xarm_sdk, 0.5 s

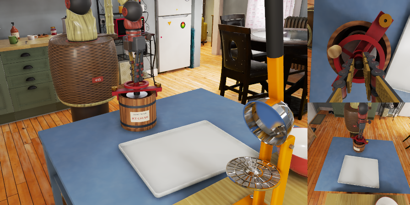R 489 79 1079, 0 0 -100, 97 24 0, 17. Base. Camera 1517 -452 1435, -79 48 -38, 53 85 -3
arm.set_servo_cartesian([489.4, 79.4, 1079.5, -179.9, 0.1, 104.0])
arm.set_gripper_position(107)
base.move(0.0, 0.0, 0.0)

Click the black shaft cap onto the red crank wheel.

arm.set_servo_cartesian([488.6, 79.5, 1083.0, -179.9, 0.0, 104.0])
arm.set_gripper_position(51)
